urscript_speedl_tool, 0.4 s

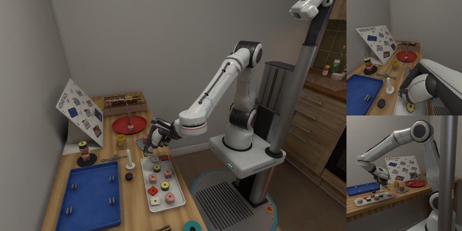R -110 520 629, -51 85 -9, -19 -1 98, 0, tips 21 57 177, 24 74 179, 8 62 100, -14 58 89, -30 56 80. Base. Camera 1481, 0 48 87, 100 0 0

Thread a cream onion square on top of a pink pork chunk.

speedl(in_tool([-0.025, 0.013, -0.005, 0.01, 0.00, -0.03]), a=5)
rq_move(255)
set_thumb([0.000, -0.017, 0.000])
set_index([-0.001, 0.022, 0.002])
set_middle([0.000, 0.000, 0.007])
set_ring([0.000, -0.001, 0.004])
set_little([-0.002, -0.001, 0.002])
set_base([0.000, 0.000, 0.000])
